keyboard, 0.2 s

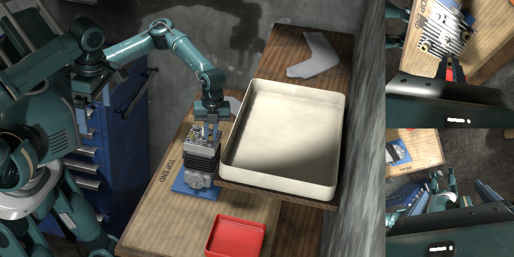R -208 713 1006, 0 100 0, -29 0 -96, 110. L 87 1012 1325, 1 100 -1, 100 -1 3, 14. Base. Camera 1240, 2 60 80, 100 -3 0

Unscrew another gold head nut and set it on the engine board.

L> a12 r29 w3 x14
